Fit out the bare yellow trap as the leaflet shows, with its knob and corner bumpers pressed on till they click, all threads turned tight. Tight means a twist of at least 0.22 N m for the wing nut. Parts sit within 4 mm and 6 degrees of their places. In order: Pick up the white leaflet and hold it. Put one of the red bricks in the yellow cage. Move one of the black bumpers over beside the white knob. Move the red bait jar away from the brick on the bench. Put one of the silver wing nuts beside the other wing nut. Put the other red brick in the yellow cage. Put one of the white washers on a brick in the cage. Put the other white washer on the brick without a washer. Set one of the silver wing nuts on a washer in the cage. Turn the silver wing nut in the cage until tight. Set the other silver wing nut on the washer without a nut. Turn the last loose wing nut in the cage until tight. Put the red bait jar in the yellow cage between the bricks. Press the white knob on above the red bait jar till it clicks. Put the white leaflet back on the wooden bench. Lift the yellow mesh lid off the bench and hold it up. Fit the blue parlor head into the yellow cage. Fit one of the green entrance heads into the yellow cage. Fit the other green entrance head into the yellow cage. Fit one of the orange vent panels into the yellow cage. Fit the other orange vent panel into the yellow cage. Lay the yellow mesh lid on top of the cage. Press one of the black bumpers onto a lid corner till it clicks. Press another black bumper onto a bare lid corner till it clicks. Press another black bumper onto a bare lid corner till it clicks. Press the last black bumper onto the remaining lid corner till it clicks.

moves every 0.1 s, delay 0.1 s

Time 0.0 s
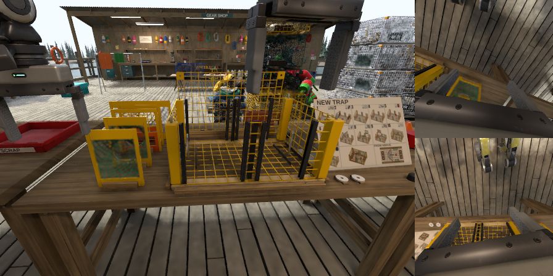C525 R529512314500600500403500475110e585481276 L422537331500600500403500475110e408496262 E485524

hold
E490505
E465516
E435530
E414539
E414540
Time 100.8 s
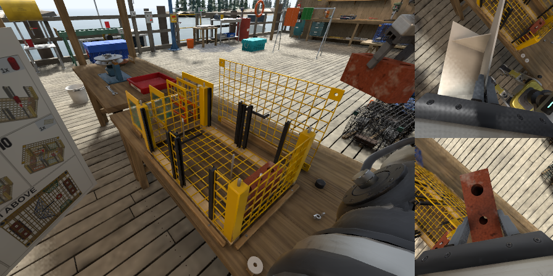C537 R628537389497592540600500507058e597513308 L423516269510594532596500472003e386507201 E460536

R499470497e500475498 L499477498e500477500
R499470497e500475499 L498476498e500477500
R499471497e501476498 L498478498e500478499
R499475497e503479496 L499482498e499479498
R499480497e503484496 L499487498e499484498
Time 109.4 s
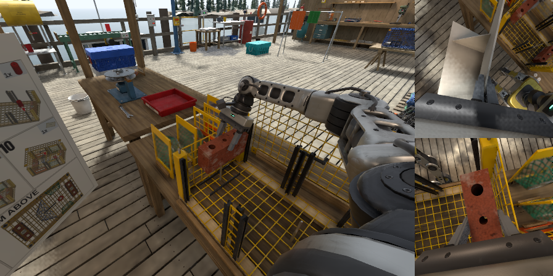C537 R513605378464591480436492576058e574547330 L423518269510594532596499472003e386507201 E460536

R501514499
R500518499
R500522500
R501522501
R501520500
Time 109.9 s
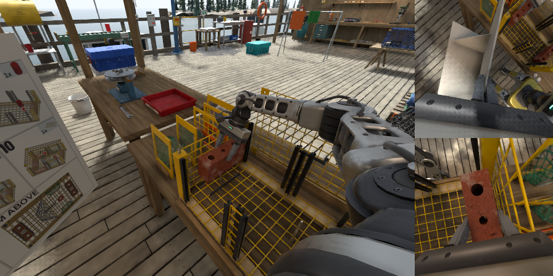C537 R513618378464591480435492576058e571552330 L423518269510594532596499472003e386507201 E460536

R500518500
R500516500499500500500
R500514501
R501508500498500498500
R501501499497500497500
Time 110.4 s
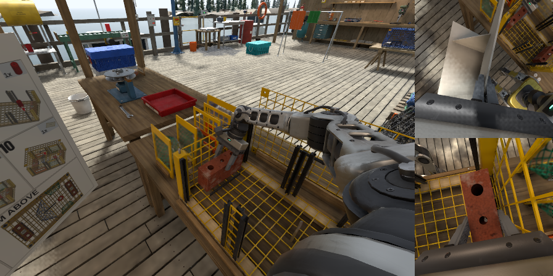C537 R513630379465591479435493576058e565557331 L423518269510594532596499472003e386507201 E460536

R501499499
R501501499
R501503499
R501504498497499499500
R501505498
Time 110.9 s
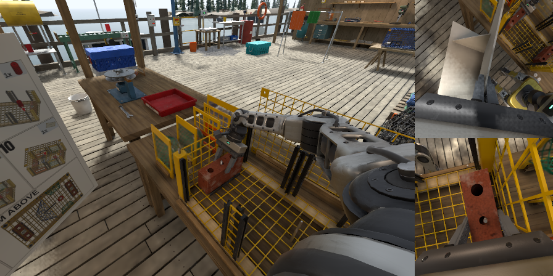C537 R513633379466592479436494577058e564558331 L423518269510594533596500472003e386507201 E460536

R500510498496499499514
R500508498
hold
hold
R501502499499499499500
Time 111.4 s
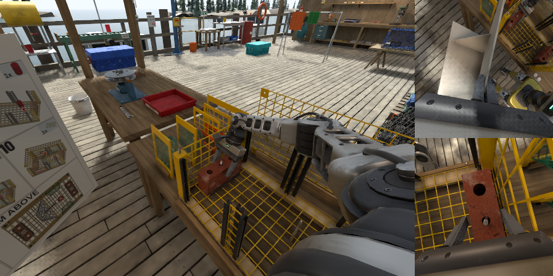C537 R512636379466591477436495577072e561560332 L423518269510594533596500472003e386508202 E460536

R501502498500499500500
R501500498501499501500
hold
hold
hold
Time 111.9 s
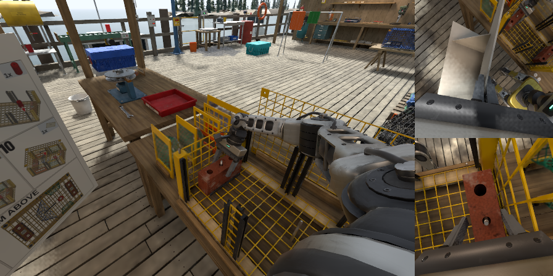C537 R513636379465591478435493576072e563560331 L423518269510594533596499472003e386508201 E460536

R501501499
R501499499
R501489499
R501476499
R504462495
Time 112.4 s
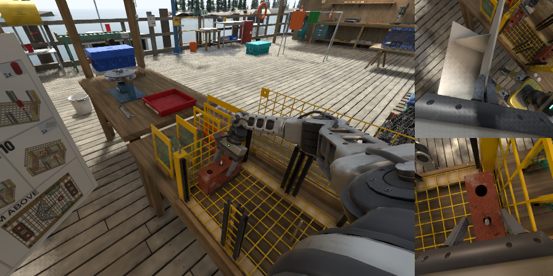C537 R513633378466591478435494576072e564559331 L423518269510594533596499472003e386508201 E460536

R507454490
R508450484
R507447479
R506446475
R505447474
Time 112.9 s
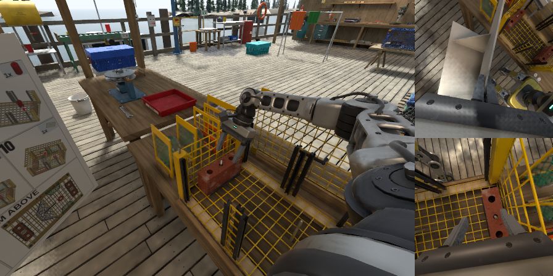C537 R516607371466591479435494576072e578547328 L423518269510594533596499472003e386508201 E460536

R505451475
R504456478
R503466484
R502477489
R501489494
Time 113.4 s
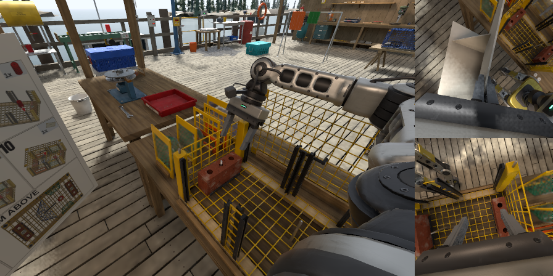C537 R519584360466591479435494576072e589538322 L423518269510594533596499472003e386508201 E460536

hold
R500500500
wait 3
R500501501
hold
R500501501
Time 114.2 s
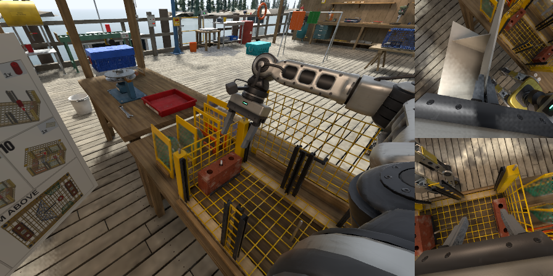C537 R519583359465591478435494576072e590537321 L423518269510594533596500472003e386507201 E460536

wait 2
B499500500
B492500498
B479500494
B465500490
B453501487
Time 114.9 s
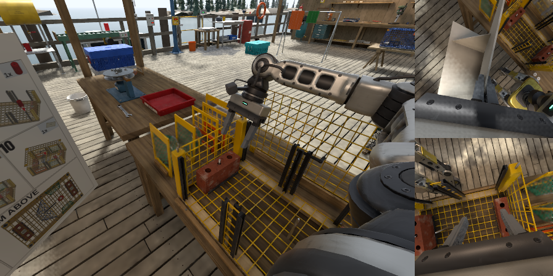C537 R519583359466591478435494576072e592537318 L423518269510594532596499472003e388507200 E460536

B445501484
B441501483
B440501483
B444501484
B451501485
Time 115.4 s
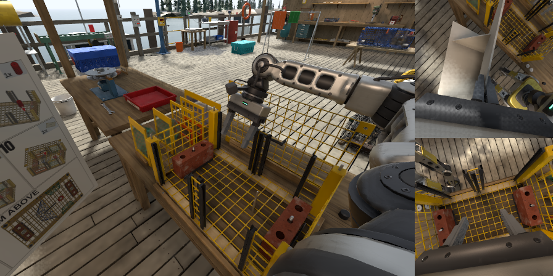C537 R519583359465591478435494576072e592537318 L423518269510594533596500472003e388508200 E460536

B462500488
B475500493
B489500497
B494500499
B487500500
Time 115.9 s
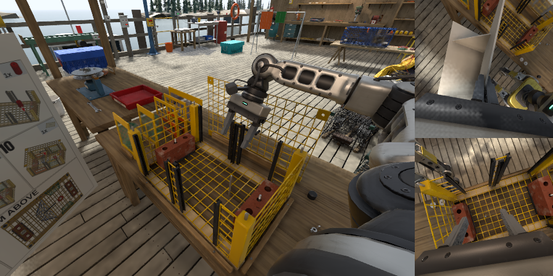C536 R519583359465591478435494576072e589537321 L423518269510594533596500472003e386508201 E460536

B473500500
B460500500
B450500500
B443500500
B438500500
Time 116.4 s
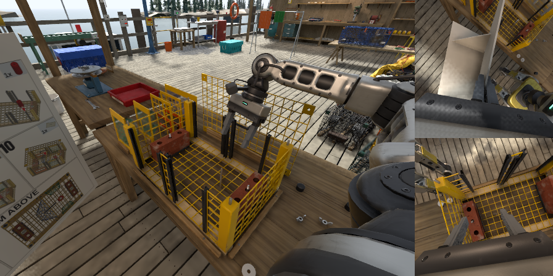C537 R519583359466591478435494576072e589537321 L423518269510594533596499472003e386507201 E460536

B435500500
B434500500
B436500500
B441500499
B448500499
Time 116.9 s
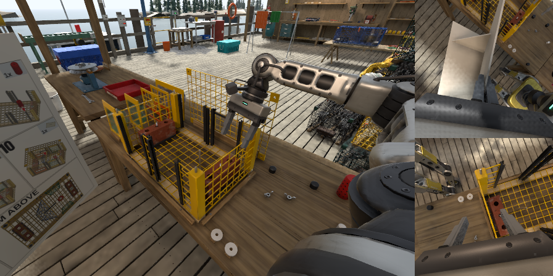C537 R519583359465591478435494576072e591538319 L423518269510594533596500472003e388508199 E460536

B456500500
B466500500
B477500500
B489500500
B498500507
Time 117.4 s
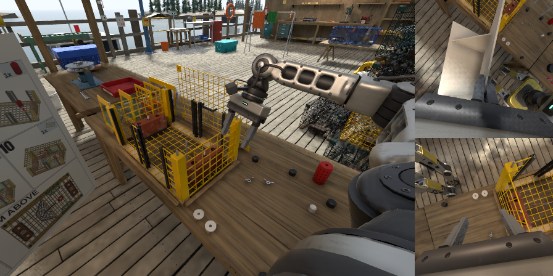C536 R519583359465591478435493576072e589538321 L423518269510594533596500472003e386508202 E460536

B501500522
B500500536
R499499499 B498500539
L500499498 B498500528
hold
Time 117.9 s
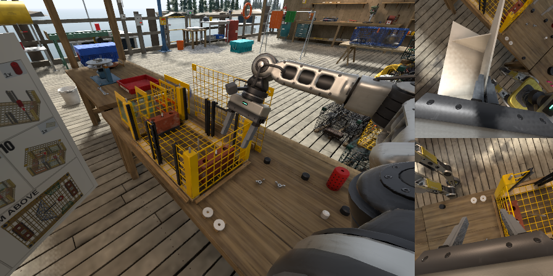C537 R519583359466591478435494576072e589538321 L423518269510594533596499472003e387508201 E460536

R502501501 L501499501
hold
hold
hold
hold
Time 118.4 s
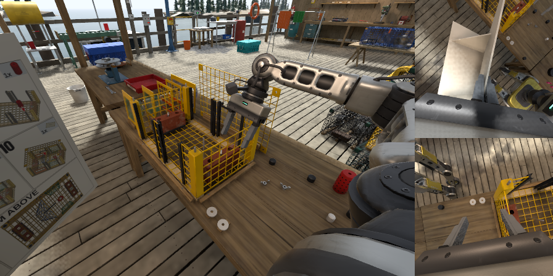C537 R519583359465591478435494576072e589537321 L423518269510594533596499472003e386508201 E460536

hold
R499512494502498498497
R498526488503496496494
R496540481505495494500
R495550477507494492496
